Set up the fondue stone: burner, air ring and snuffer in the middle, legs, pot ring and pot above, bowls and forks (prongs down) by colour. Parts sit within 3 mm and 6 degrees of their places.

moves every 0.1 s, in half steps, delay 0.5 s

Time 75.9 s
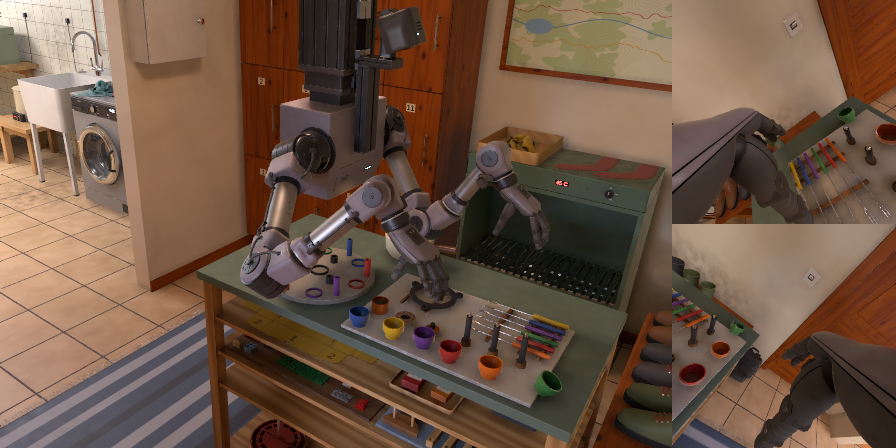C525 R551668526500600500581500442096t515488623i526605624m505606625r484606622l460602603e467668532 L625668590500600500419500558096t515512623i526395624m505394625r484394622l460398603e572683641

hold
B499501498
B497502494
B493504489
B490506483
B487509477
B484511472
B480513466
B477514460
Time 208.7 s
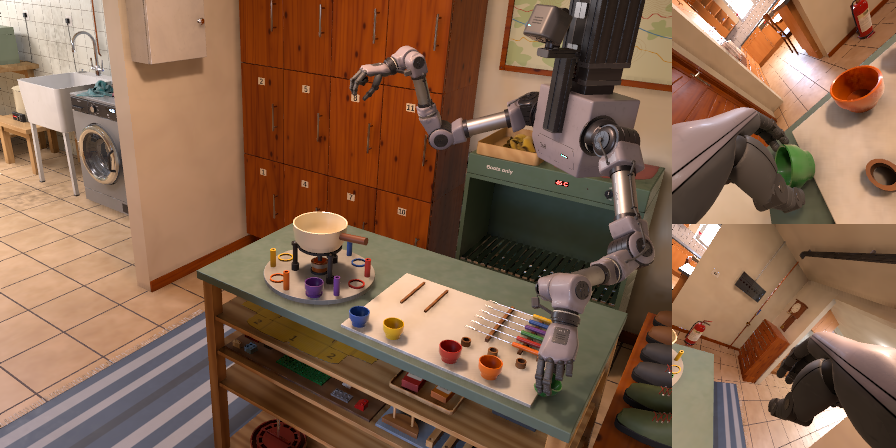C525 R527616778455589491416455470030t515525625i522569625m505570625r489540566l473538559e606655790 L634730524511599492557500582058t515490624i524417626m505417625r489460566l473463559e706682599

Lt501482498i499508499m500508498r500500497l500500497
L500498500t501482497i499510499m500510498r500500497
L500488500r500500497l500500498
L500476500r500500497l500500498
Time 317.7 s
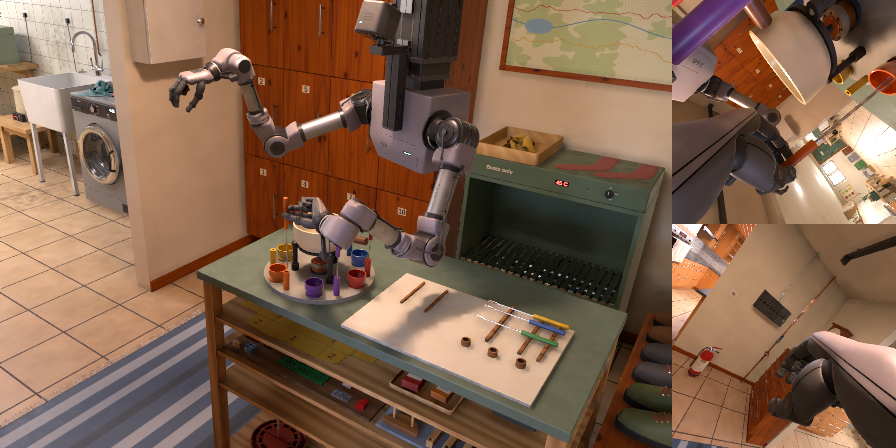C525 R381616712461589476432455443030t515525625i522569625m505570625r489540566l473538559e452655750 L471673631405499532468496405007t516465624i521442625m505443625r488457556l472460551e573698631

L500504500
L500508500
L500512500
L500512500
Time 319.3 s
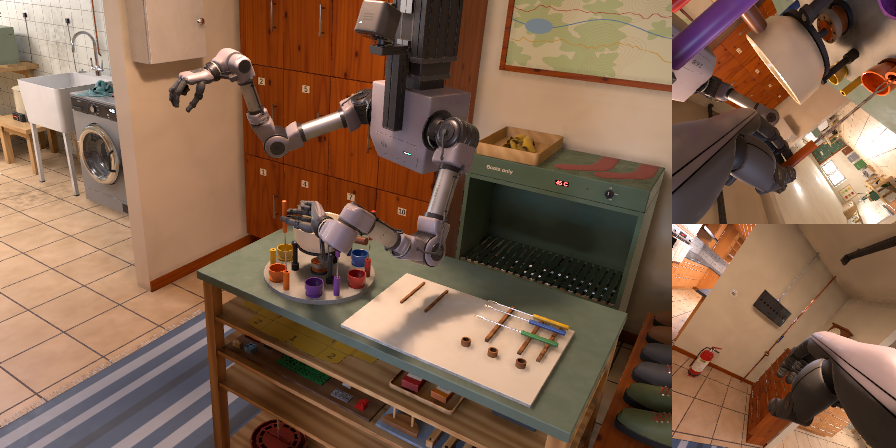C525 R381616712461589476432455443030t515525625i522569625m505570625r489540566l473538559e452655750 L471675629405499532468496405007t515465624i521442625m505444625r488457556l472460551e573698629

hold
hold
hold
L503504501
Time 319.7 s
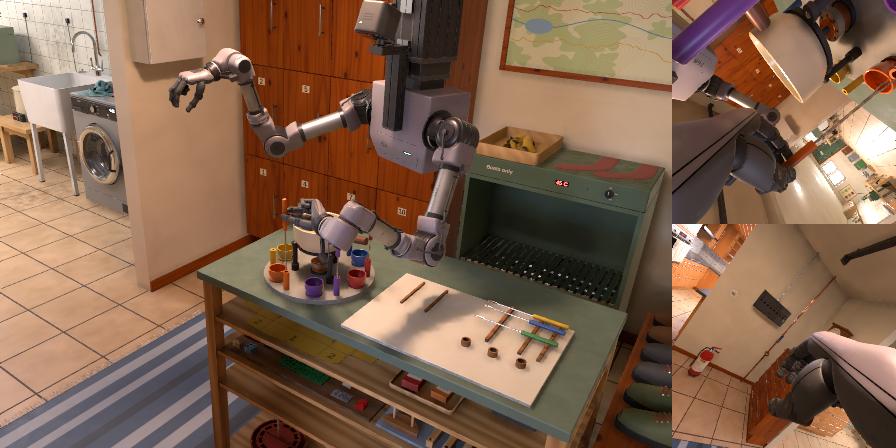C525 R381616712461589476432455443030t515525625i522569625m505570625r489540566l473538559e452655750 L471673629405499532468496405007t515465624i521442625m505444625r488457556l472460551e572698629

L503508501
L502510499
L500510500
L500510500
L500510500
L500506500
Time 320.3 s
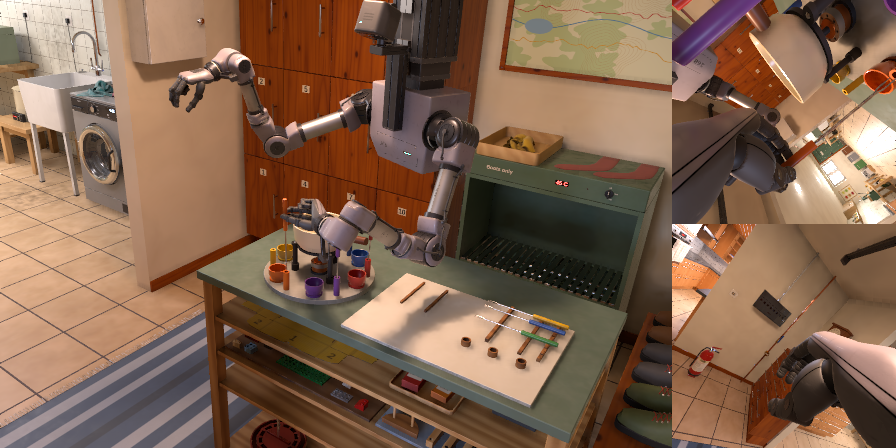C525 R381616712461589476432455443030t515525625i522569625m505570625r489540566l473538559e452655750 L471674629405499532468496405007t515465624i521442625m505444625r488457556l472460551e573698629

hold
hold
L502518506496500501500
L502534513491500501500
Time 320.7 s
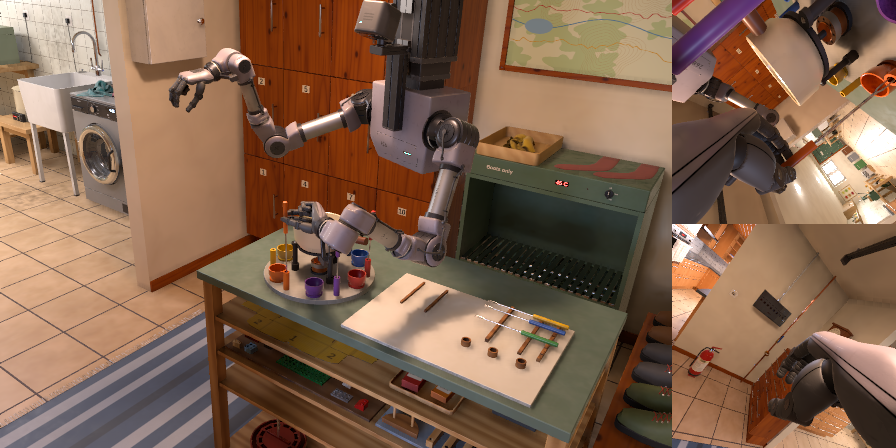C525 R381616712461589476432455443030t515525625i522569625m505570625r489540566l473538559e452655750 L471676629405499532468496405007t515465624i521442625m505444625r488457556l472460551e573698629

L500540512493500500500
L501536504496500501500
L501532497
L498528494500500500500
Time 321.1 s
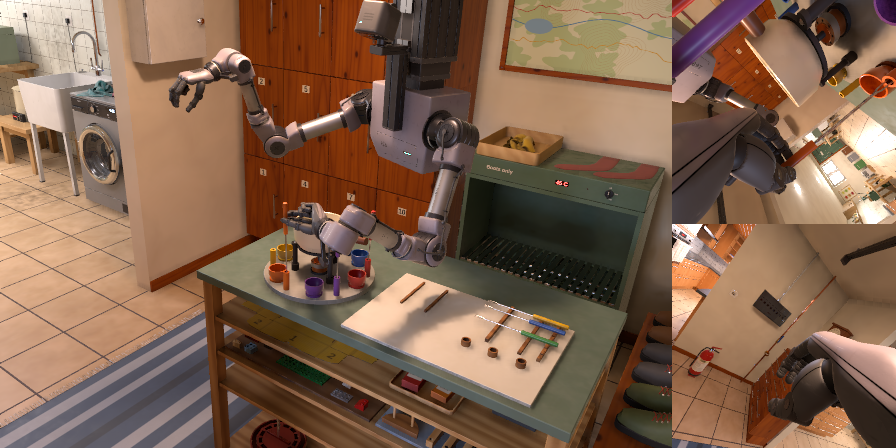C525 R381616712461589476432455443030t515525625i522569625m505570625r489540566l473538559e452655750 L471678629405500532468495405007t515465624i521442625m505444625r488457556l472460551e574699630

L498524489502500499500
L498522489
L498514494
hold
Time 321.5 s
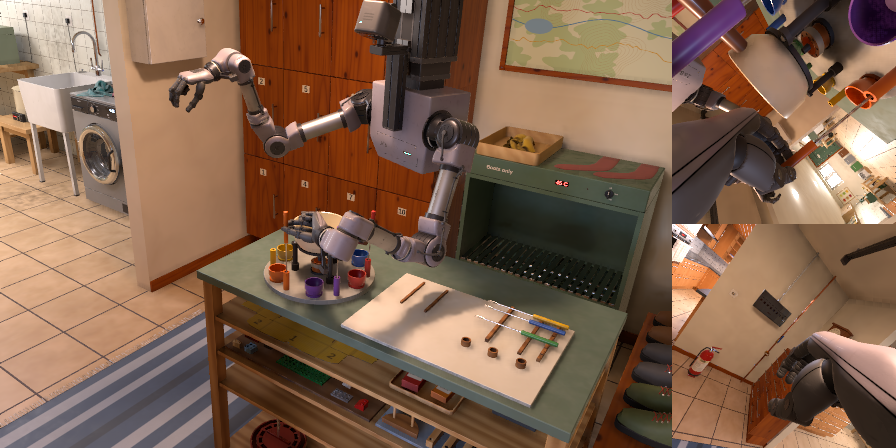C525 R381616712461589476432455443030t515525625i522569625m505570625r489540566l473538559e452655750 L471686631405500532468491406007t515465624i521442625m505444625r488457556l472460551e574700634

hold
hold
L500502500502498499500t501491498i500504499m500504498
Lt501500500i500501500m500501500
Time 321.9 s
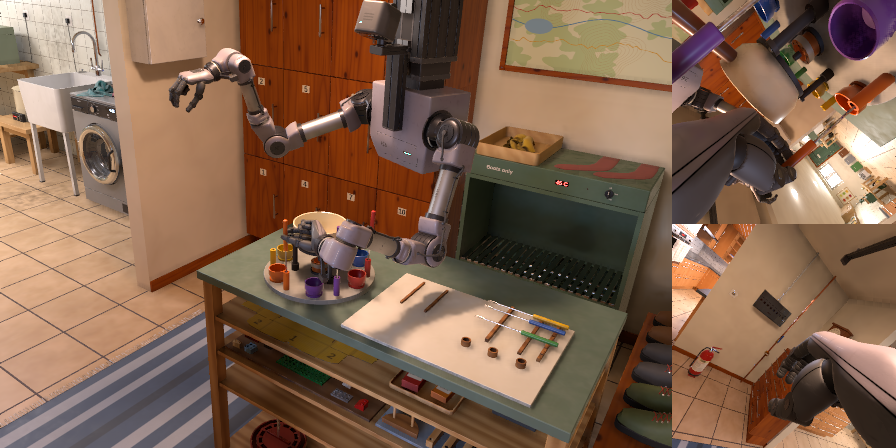C525 R381616712461589476432455443030t515525625i522569625m505570625r489540566l473538559e452655750 L471690629405500532468492406007t515465624i521442625m505444625r488457556l472460551e574700633

Lt500501500i500499500m500499500
hold
Lt500500499i500499500m500499500
Li500499500m500499500
Lt500504500i500495500m500494500
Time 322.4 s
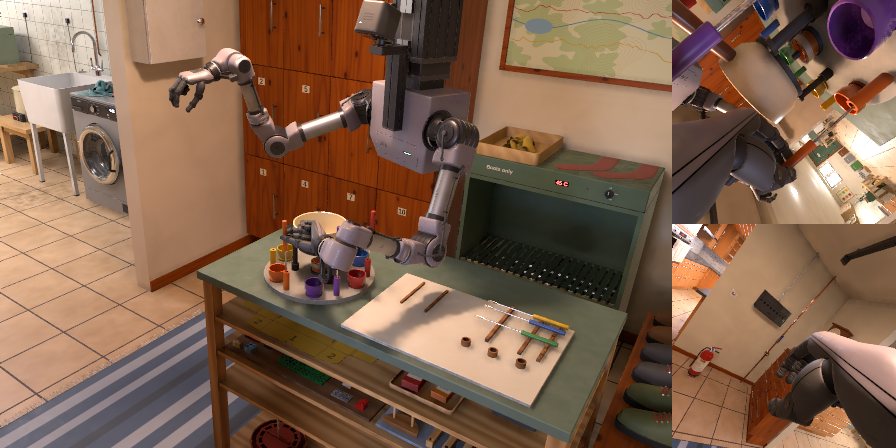C525 R381616712461589476432455443030t515525625i522569625m505570625r489540566l473538559e452655750 L471690629405500531469493405009t515467625i521441625m505444625r488457556l472460551e574700633

Lt500507500i501493500m500492500r500502505l500501504
Lt500505500r500501505l501503505
Lt500502500i500498500r500500506l501502506
L500498500498500501500r500501505l500501505
Lm500499500r500501505
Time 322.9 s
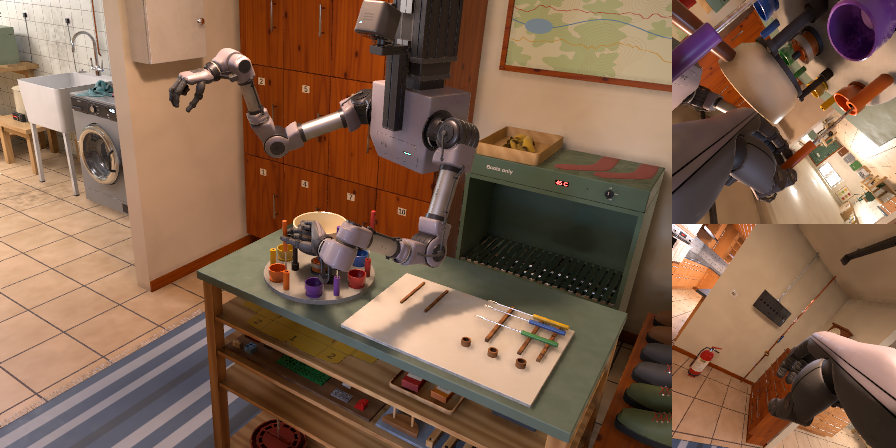C525 R381616712461589476432455443030t515525625i522569625m505570625r489540566l473538559e452655750 L471690629405500531469493405014t515468624i522439625m505441625r488457556l472460551e575700633

L514496496498502501500r500501503l500500502
L534494490500502500500
L542480480502498499500
L532460472506494498500t500499500
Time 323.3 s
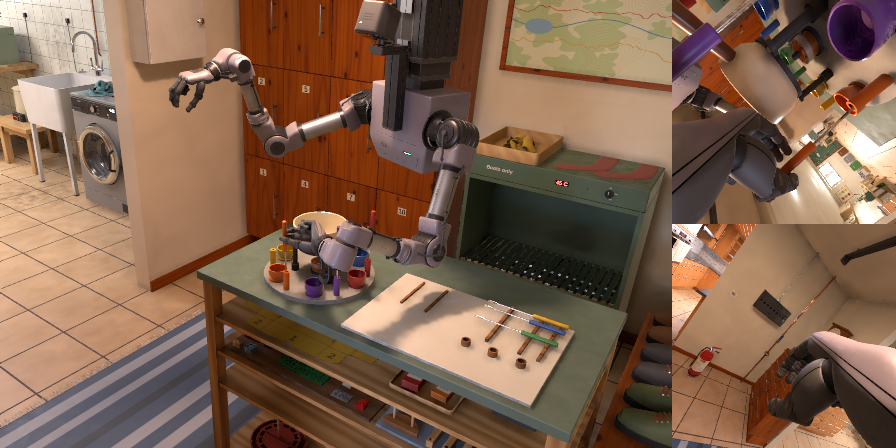C525 R381616712461589476432455443030t515525625i522569625m505570625r489540566l473538559e452655750 L471690629405500531469492405024t515473624i522434625m505434625r489459563l473462557e575700633

L506460451513486494500t500497500i500503500m500503500
L479478423524476489500t500495499i500502500m500502500
L463494403532468486500t500498500i500501500m500501500
L459500393535464484500t500498500i500501500m500501500
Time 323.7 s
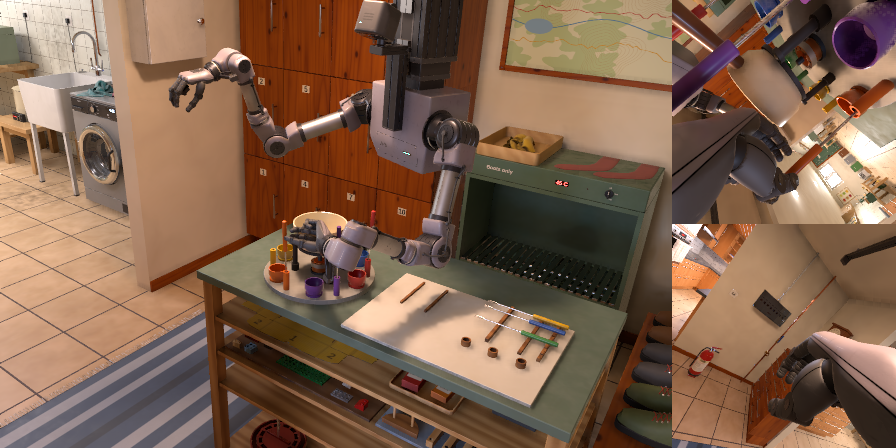C525 R381616712461589476432455443030t515525625i522569625m505570625r489540566l473538559e452655750 L477688626405500531469492405024t515473624i522434625m505434625r489460566l473462559e581700630

L468504389536460481500t501493498i500503499m500503499r500500499l500500499
L484508391536460481500t500501500i500501500m500501500r500500501l500500501
L508518395536460481500t500502500r500500501l500500501
L530526397537460483500
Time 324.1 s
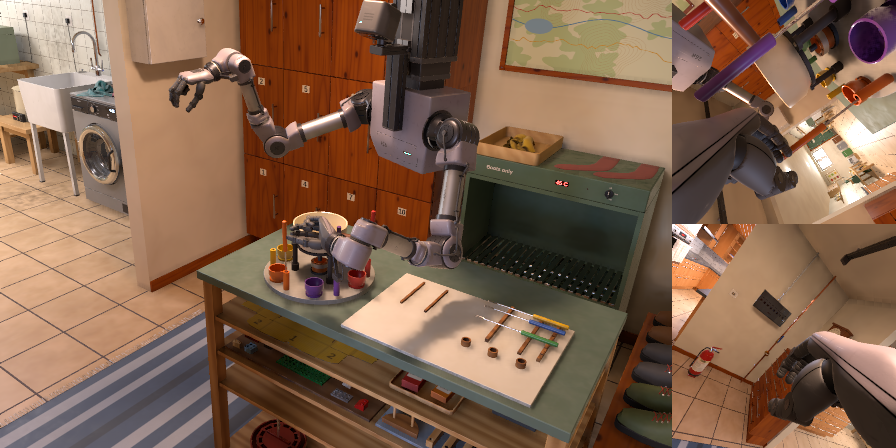C525 R381616712461589476432455443030t515525625i522569625m505570625r489540566l473538559e452655750 L474683611401504516485510402019t515469624i522436625m505436625r489460566l473462559e583696621

L550532401534460483500
L560536401536460481500
L565536402537460483500
L565536405534460483500
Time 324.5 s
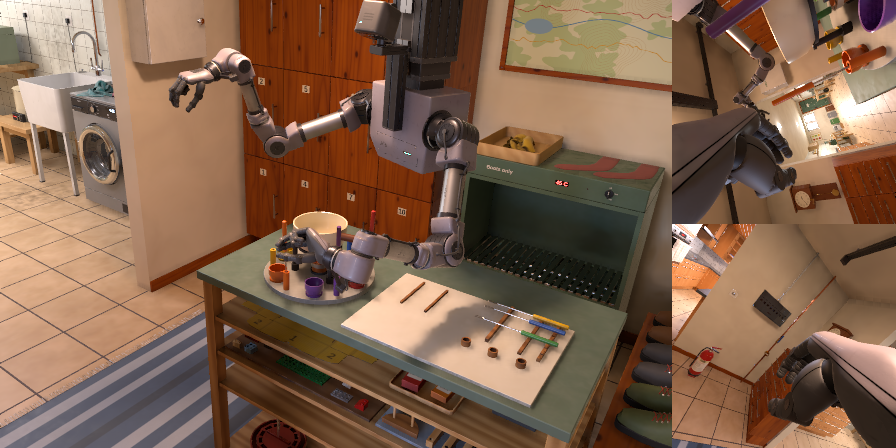C525 R381616712461589476432455443030t515525625i522569625m505570625r489540566l473538559e452655750 L470685586402517490515536408016t515468624i522437625m505437625r489460566l473462560e585691614

L565536402534460483500
L564536401536460481500
L563534402534462483500
L563536402534460483500
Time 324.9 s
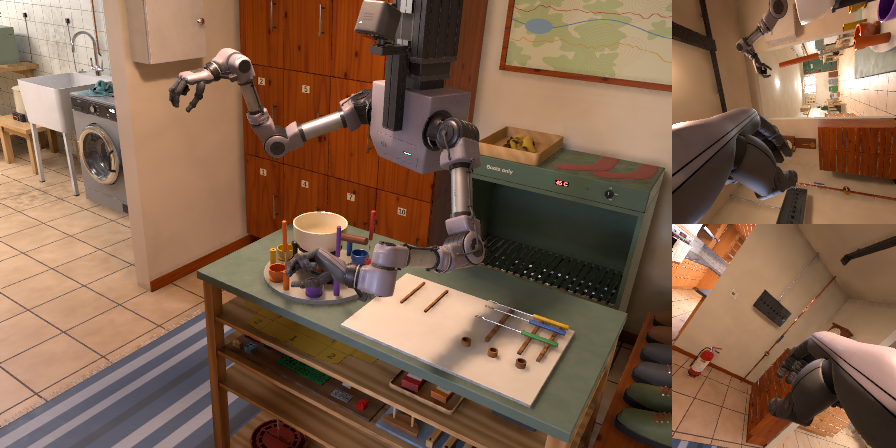C525 R381616712461589476432455443030t515525625i522569625m505570625r489540566l473538559e452655750 L483692564411535470545555429018t515469624i522437625m505437625r489460566l473462560e599688610

L564536401536460481500
L563536399536460481500
L567534401536460481500
L569534412534462483500
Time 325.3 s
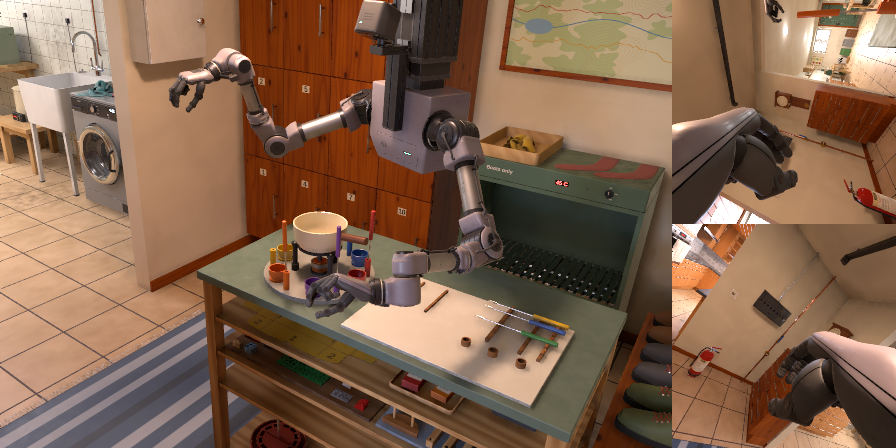C525 R381616712461589476432455443030t515525625i522569625m505570625r489540566l473538559e452655750 L498701542428555459569562462018t515470624i522437625m505437625r489460566l473462560e608683606

L578532425533462481500
L588528440535460480500
L602526459536460479500
L611524480535462480500
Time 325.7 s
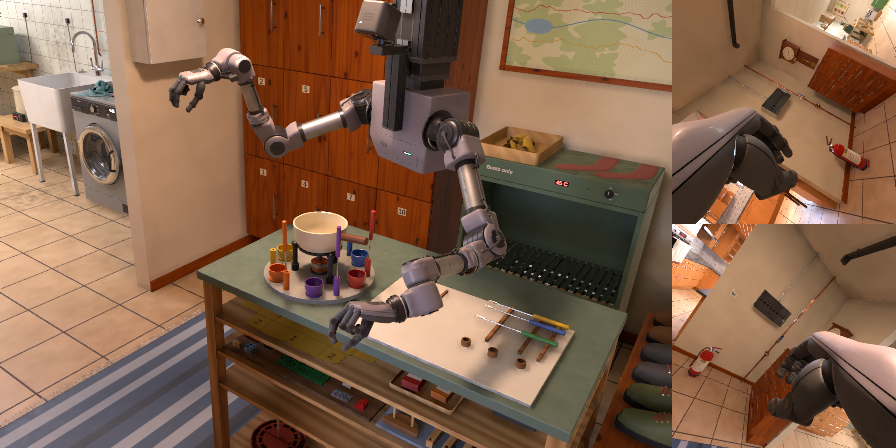C525 R381616712461589476432455443030t515525625i522569625m505570625r489540566l473538559e452655750 L513709520448575459582557501018t515470624i522437625m505437625r489460566l473462560e607680603

L613520491533464481500
L607516495532464484500
L584510497526472488500
L562510500518480491500
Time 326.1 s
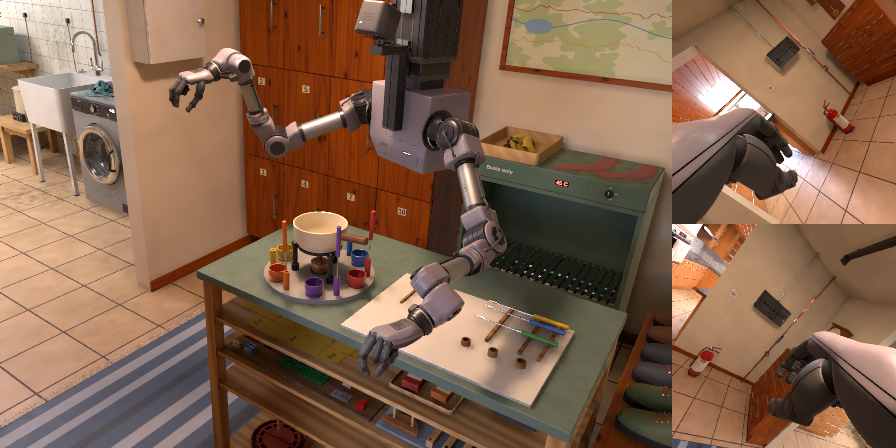C525 R381616712461589476432455443030t515525625i522569625m505570625r489540566l473538559e452655750 L533716508470590470583540538018t515470624i522437625m505437625r489460566l473462560e608677600

L535506499510488493500
hold
L502500499
hold
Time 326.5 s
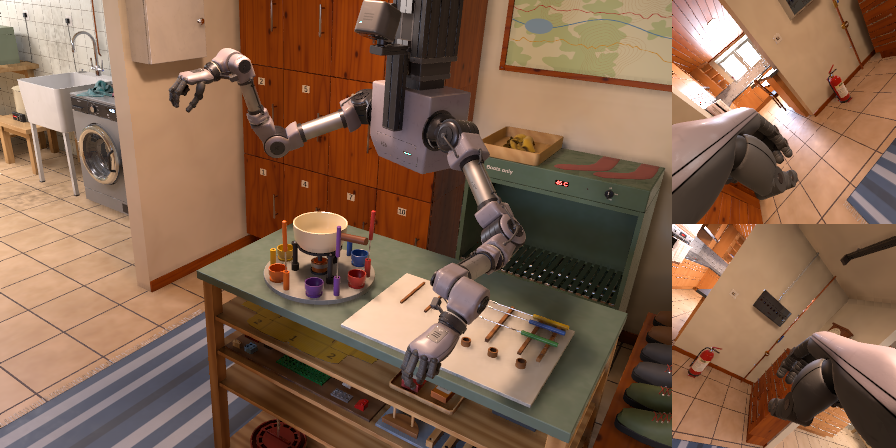C525 R381616712461589476432455443030t515525625i522569625m505570625r489540566l473538559e452655750 L556719507486598486574519565018t515470624i522437625m505437625r489460566l473462560e620671599

hold
B497499501
B489497503
B478494507
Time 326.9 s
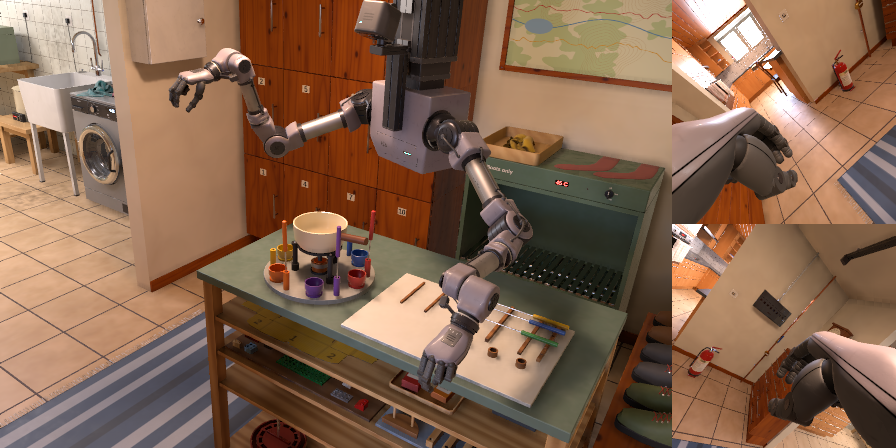C525 R381616712461589476432455443030t515525625i522569625m505570625r489540566l473538559e452655750 L560720507490599490571514569018t515470624i522437625m505437625r489460566l473462560e622670599

B467491510
L502502503 B457488513
B450486516
B444484518
B440483519
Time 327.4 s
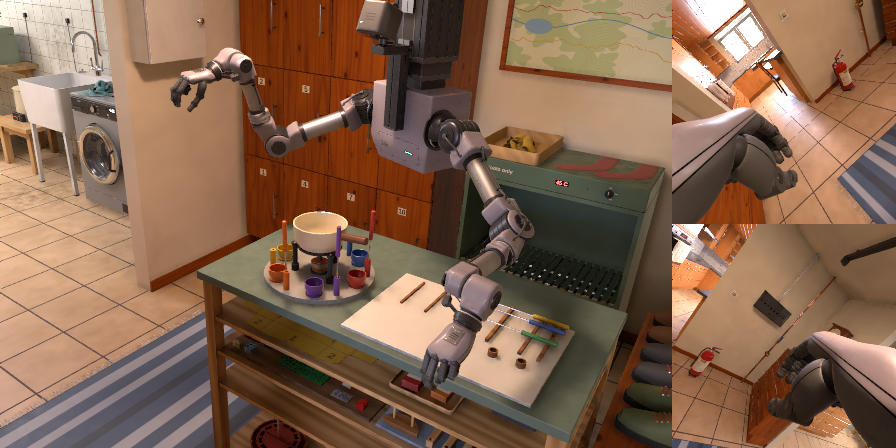C525 R384616713461589476432455442030t515525625i522569625m505570625r489540566l473538559e455655752 L565720510490599490570514570018t515470624i522437625m505437625r489460566l473462560e626670603

B437482520
B437481520
B438482519
B441483518
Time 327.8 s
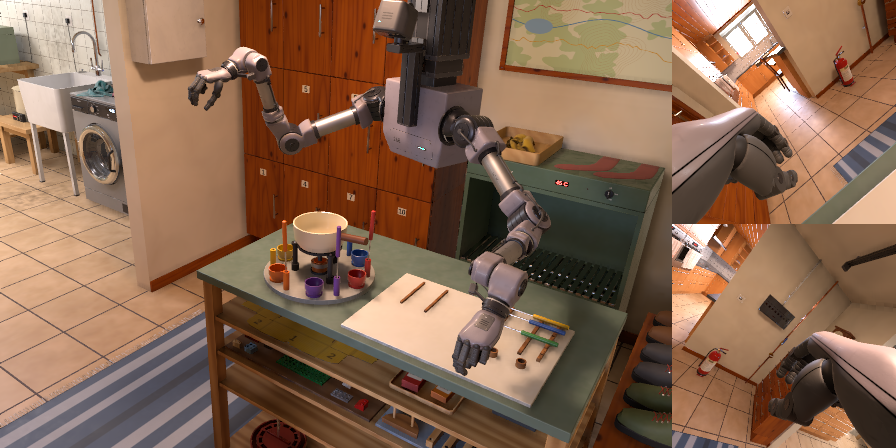C525 R399616722462589474435455439030t515525625i522569625m505570625r489540566l473538559e467655764 L589720527491599489567514573018t515470624i522437625m505437625r489460566l473462560e646670623

B446485517
B455487514
B463489512
B474493508
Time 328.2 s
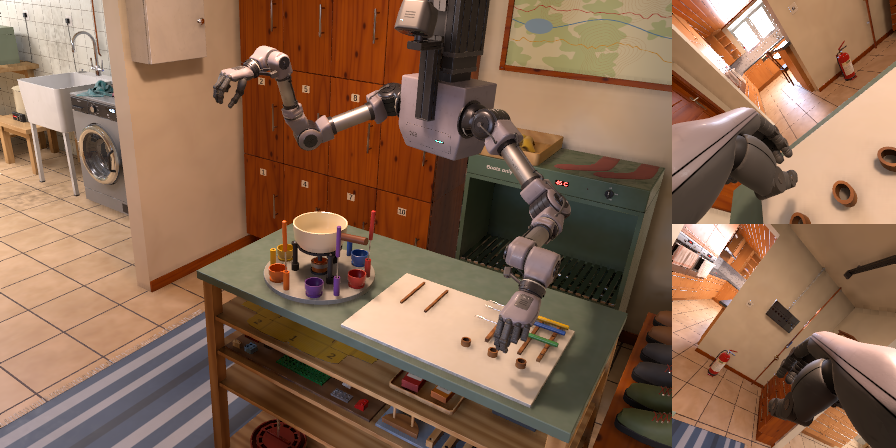C525 R417616733464589472439455435030t515525625i522569625m505570625r489540566l473538559e483655780 L618720551491599489562514577018t515470624i522437625m505437625r489460566l473462560e669669649

B484496505
hold
hold
hold
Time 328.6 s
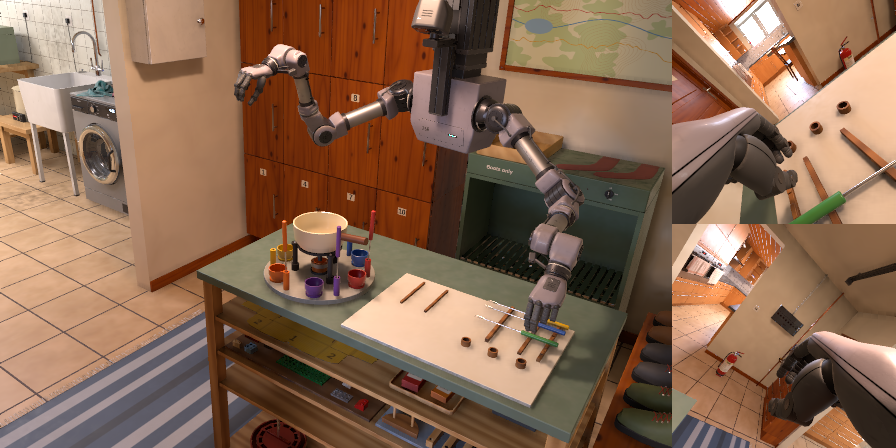C525 R430616743465589470442455433030t515525625i522569625m505570625r489540566l473538559e494655792 L640720570492599488559514580018t515470624i522437625m505437625r489460566l473462560e686669671

hold
hold
hold
L502510499
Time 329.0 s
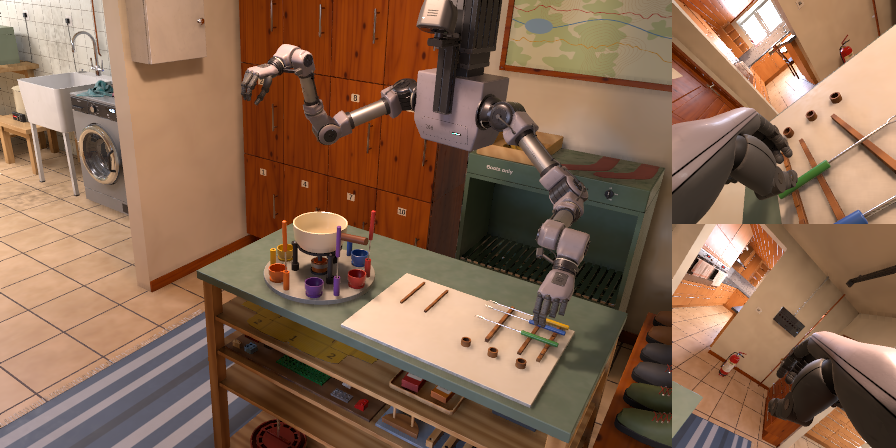C525 R433616745466589470442454432030t515525625i522569625m505570625r489540566l473538559e496655795 L644720574492599488558515580018t515470624i522437625m505437625r489460566l473462560e689670675

L504520499
L504524499
L504522499
L503516498502498499500
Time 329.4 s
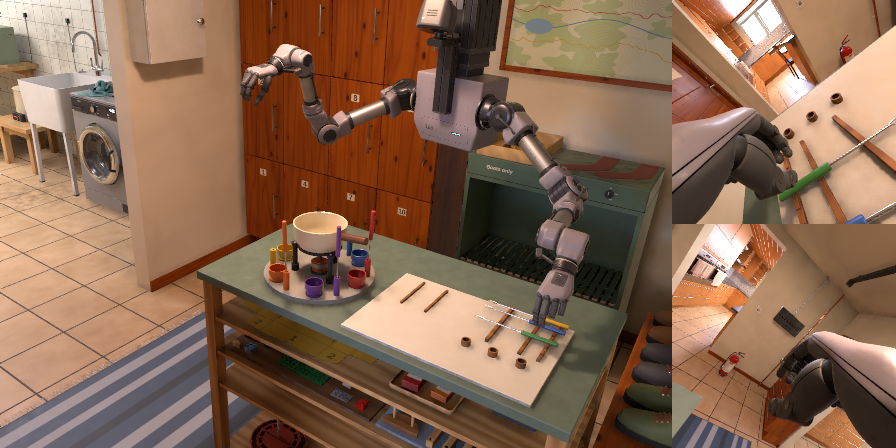C525 R433616745466589470442455432030t515525625i522569625m505570625r489540566l473538559e496655795 L644720574492599488558514580018t515470624i522437625m505437625r489460566l473462560e689670675

L502508499
L502502499500500500500
hold
hold
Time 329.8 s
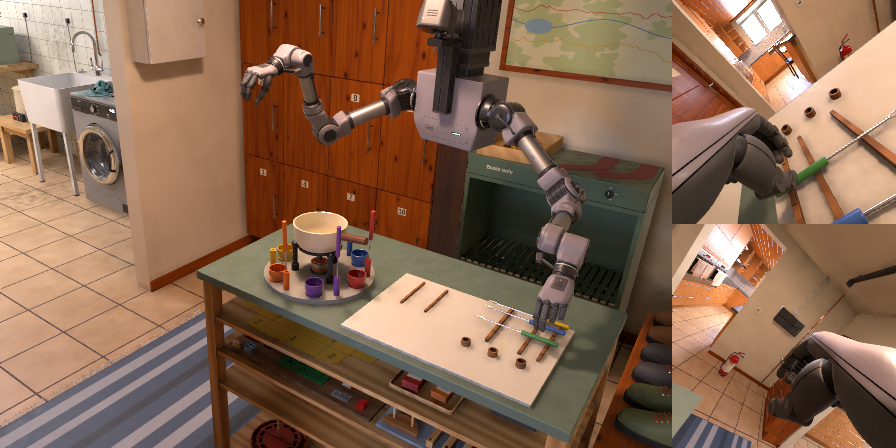C525 R433616745466589470442455432030t515525625i522569625m505570625r489540566l473538559e496655795 L645725573492599488558514580018t515470624i522437625m505437625r489460566l473462560e687671675

hold
hold
hold
L499500498
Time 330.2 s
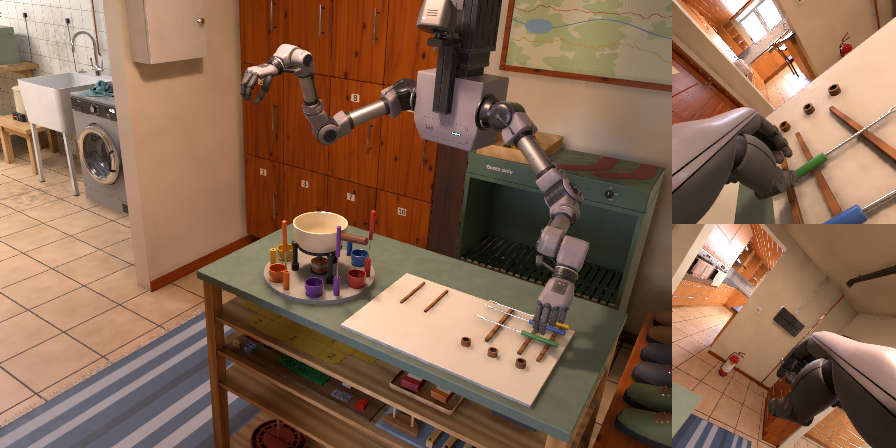C525 R433616745466589470442455432030t515525625i522569625m505570625r489540566l473538559e496655795 L645726573492599489558514580018t515470624i522437625m505437625r489460566l473462560e687672675

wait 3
L500516500
L500532500
L500536500
L500530500i500501500m500501500
L500518500t500496500i500504500m500504500
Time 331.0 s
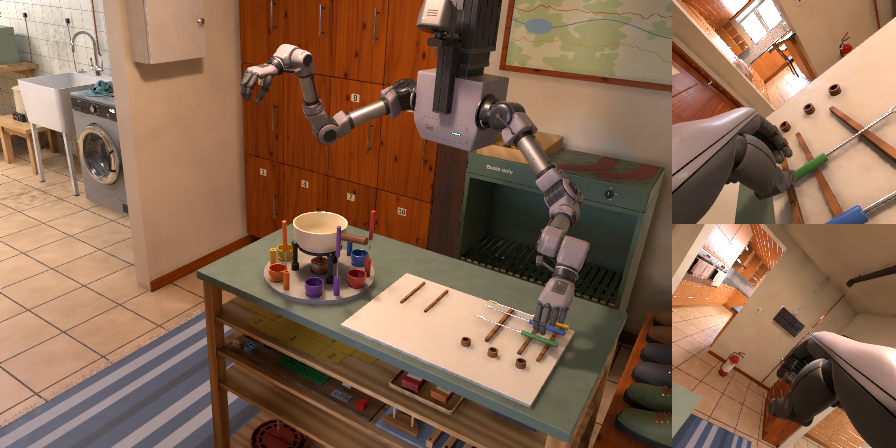C525 R433616745466589470442455432030t515525625i522569625m505570625r489540566l473538559e496655795 L645726573492599489558514580018t515470624i522437625m505437625r489460566l473462560e686672675

L500508500i500504500
Li500505500m500504500
Lt500497500i500505500m500504500
Lt500502500i500501500m500505500
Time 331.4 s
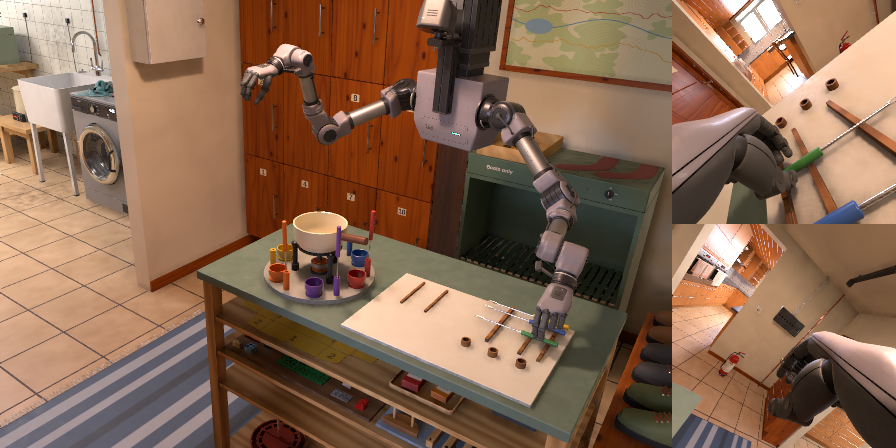C525 R433616745466589470442455432030t515525625i522569625m505570625r489540566l473538559e496655795 L645732573492599489558514580018t515470624i522437625m505437625r489460566l473462560e682675675

Lt500498499i500502499m500501499
Lt501490497i500504498m500502498r500500498l500500498
Lt501483495i499507497m500504497r500500497
L500496500t502483494i499508497m500506497r500500497l500500497
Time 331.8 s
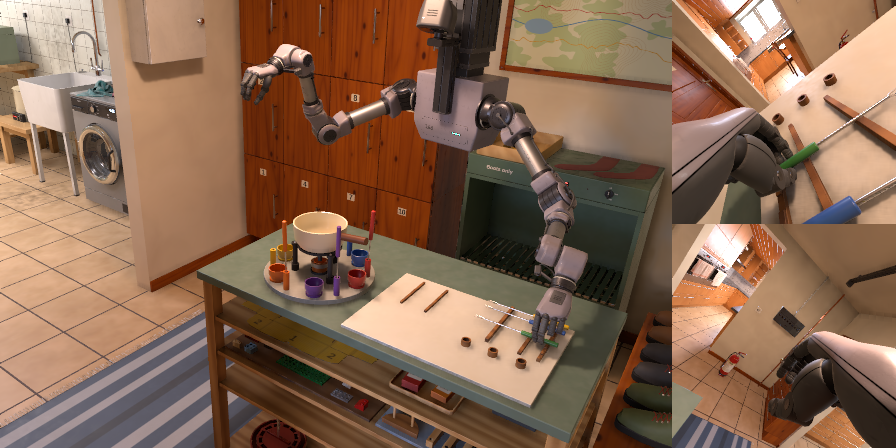C525 R433616745466589470442455432030t515525625i522569625m505570625r489540566l473538559e496655795 L645733573492599489558514580011t515467624i521441626m505441625r489460566l473462560e682675675

L498478501t502485495m500507497r500500497
L493456504496502501500i499509497r500500497l500500498
L469448518486510500500r500500497l500500498
L438450536477520498500r500500497l500500498
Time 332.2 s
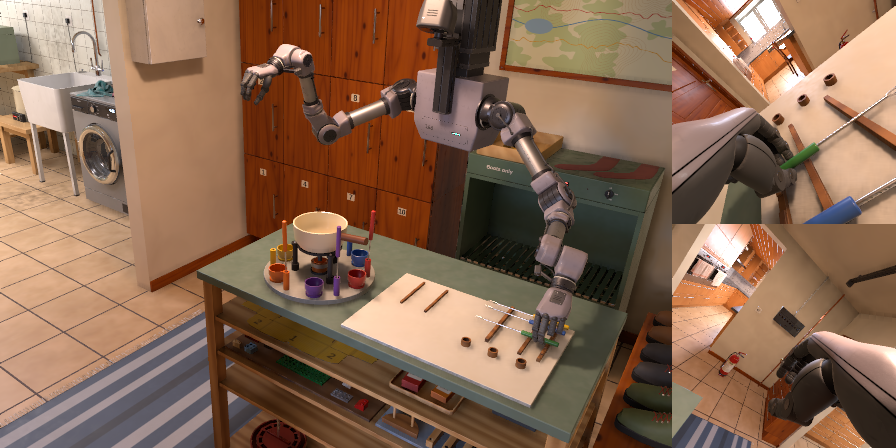C525 R433616745466589470442455432030t515525625i522569625m505570625r489540566l473538559e496655795 L645733573492599489558514580009t515466624i521443625m505442625r489460565l473462559e682675675

L411454551469526496500
L403452556463528498500r500499497l500499498
L408456553464528500500
L418462546468526499500
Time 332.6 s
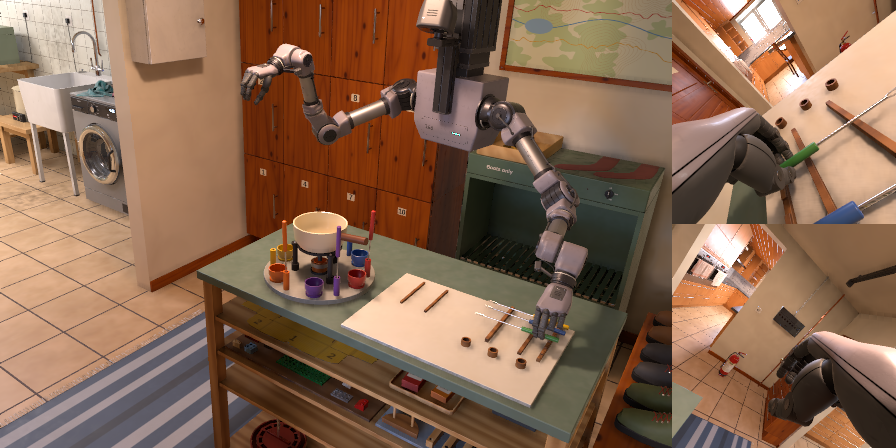C525 R433616745466589470442455432030t515525625i522569625m505570625r489540566l473538559e496655795 L644727574492599486559516579007t515465624i521443625m505443624r489460561l473462556e688673677

L436470534476520499500r500499499l500499498
L460482523484514498500
L479490511
L492496503498502501500
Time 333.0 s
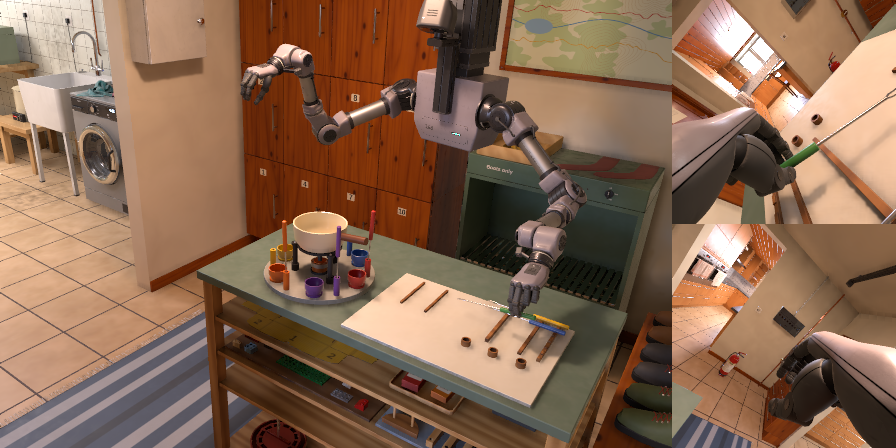C525 R433616745466589470442455432030t515525625i522569625m505570625r489540566l473538559e496655795 L625716584490593464573531561007t515465624i521443625m505443624r488459558l473462554e692677684

hold
hold
hold
hold
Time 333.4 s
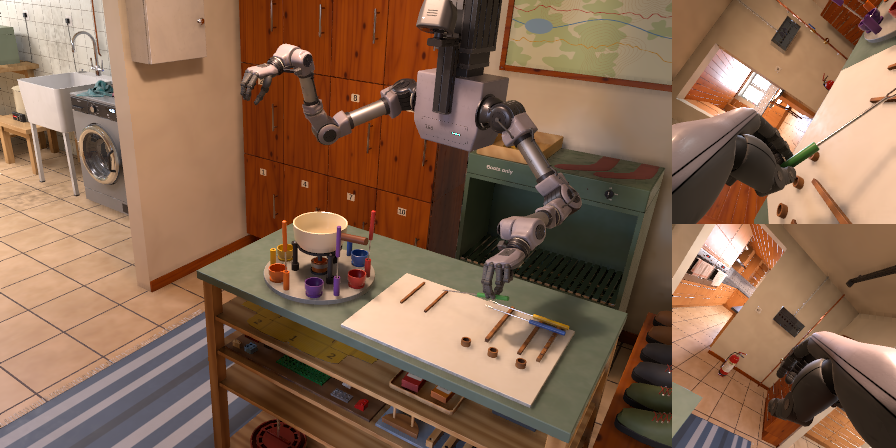C525 R433616745466589470442455432030t515525625i522569625m505570625r489540566l473538559e496655795 L612710590486586451581539544007t515465624i521443625m505443624r488458556l472461552e690681687

B499499496
B494498483
B487496466
B481494451
B477492440
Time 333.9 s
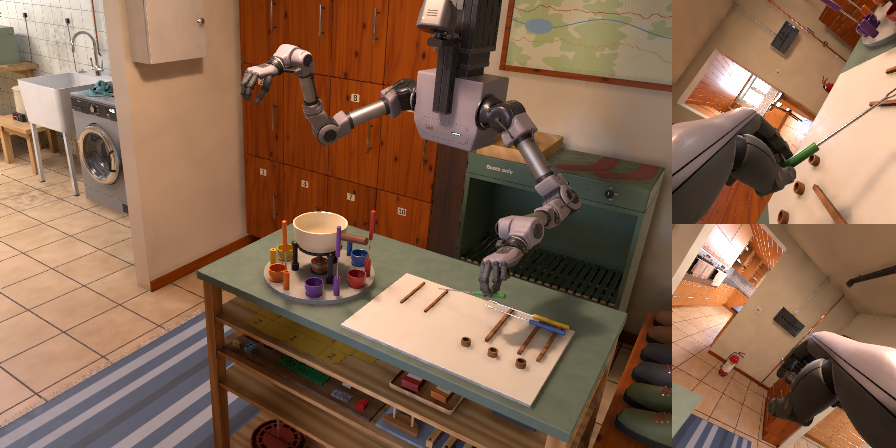C525 R433616745466589470442455432030t515525625i522569625m505570625r489540566l473538559e496655795 L612710590485586451581539544007t515465624i521443625m505443624r488458556l472461551e690681686

B476492436
B476492438
B478493443
B483494456
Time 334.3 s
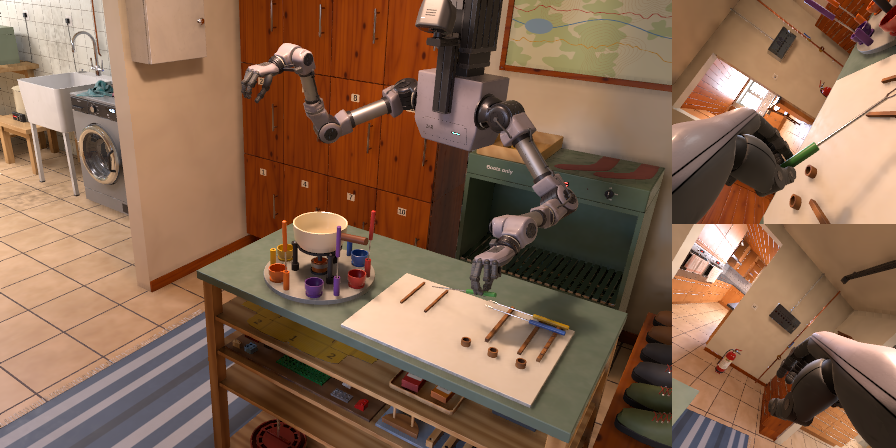C525 R432616762464589472438455437030t515525625i522569625m505570625r489540566l473538559e500655811 L600710594481586452583539538007t515465624i521443625m505443624r488458556l472461551e684681685

B490496473
L501498497
hold
hold
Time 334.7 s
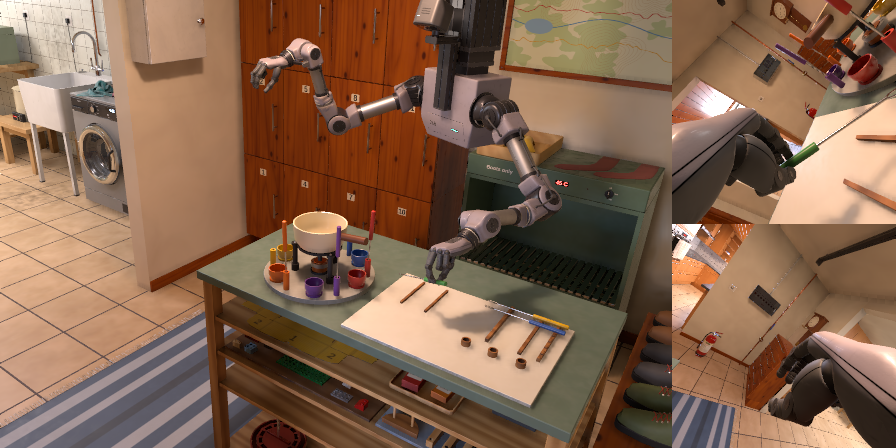C525 R437616807459589480427454449030t515525625i522569625m505570625r489540566l473538559e513655842 L570710611473586457589539522007t515465624i521443625m505443624r488458556l472461551e669681684

hold
hold
hold
L494482516494506502500
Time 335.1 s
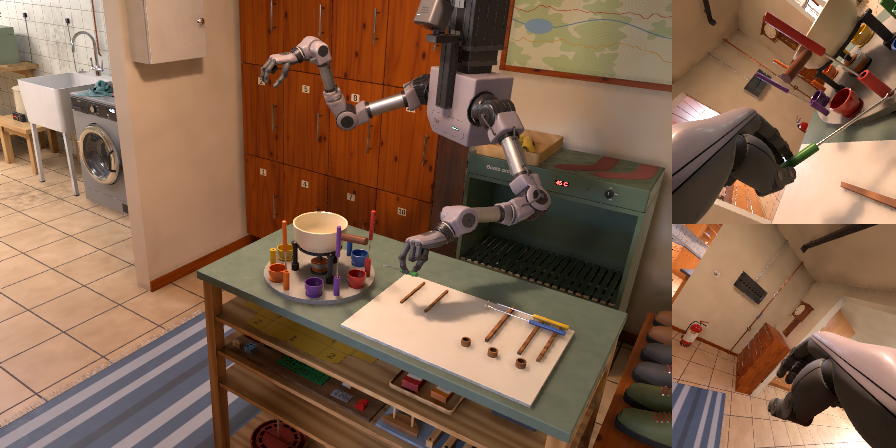C525 R441616824458589482423454455030t515525625i522569625m505570625r489540566l473538559e517655850 L560710619470586459591539516007t515465624i521443625m505443624r488458556l472461551e666681684

L489462534486512504500
L482440553477518505500
L477424567471522507500
L474412577469526508500
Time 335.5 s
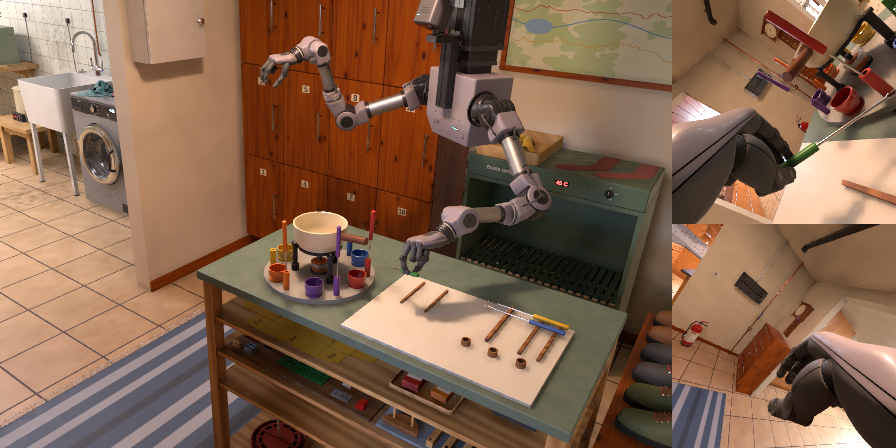C525 R441616823458589482423455454030t515525625i522569625m505570625r489540566l473538559e517655849 L561710618470586459591539516007t515465624i521443625m505443624r488458556l472461551e666681684

L470408579468528509500
L469408580466528510500
L466410584465530509500
L459422587465530509500
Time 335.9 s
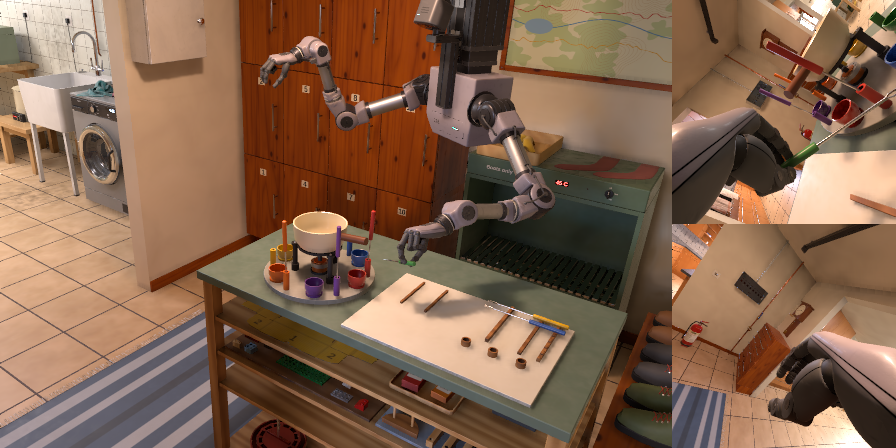C525 R441616823458589482423455454030t515525625i522569625m505570625r489540566l473538559e517655850 L557700627463579451590543501007t515465624i521443625m505443624r488458556l472461551e671678684

L448436589464530511500
L435456595463530510500
L424476595463530510500t502485495m500506498r500499499l500499499
L414492595463532510500
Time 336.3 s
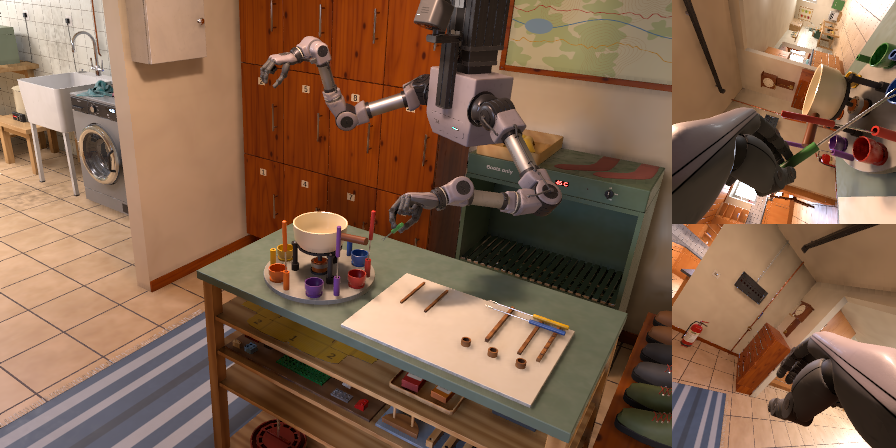C525 R441616823458589483423455455030t515525625i522569625m505570625r489540566l473538559e517655850 L550679644447562442585545472007t515465624i521443625m505443624r488458556l472461551e673676683

L408502589465530509500
L403508578465530509500
L393510574465530509500
L391512564464530507500
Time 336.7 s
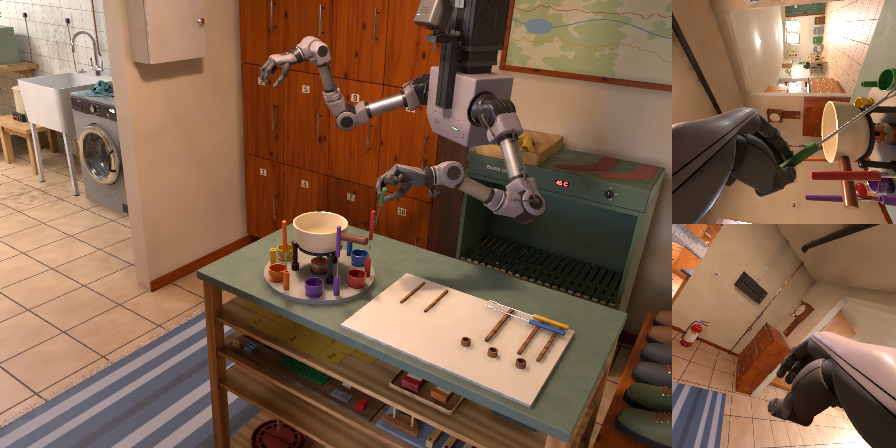C525 R441616823458589483423455455030t515525625i522569625m505570625r489540566l473538559e517655849 L537666663431542441572539443007t515465624i521443625m505443624r488458556l472461551e653695698

L390516555464528507500
L391518545467528507500
L396520542469526508500
L427526526477518505500
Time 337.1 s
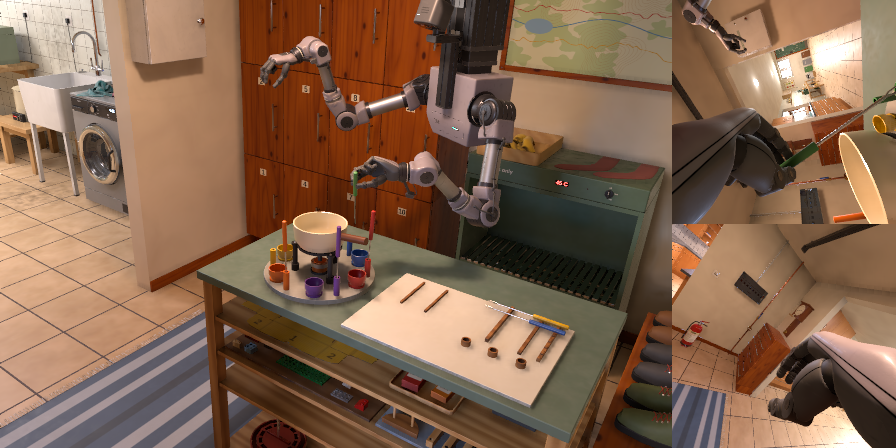C525 R441616823458589483423455455030t515525625i522569625m505570625r489540566l473538559e517655849 L516666682416522450554525420007t515465624i521443625m505443625r488457555l472460551e625703720

L454534518487512502500
L480530506493506500500
L494516499
L499508496
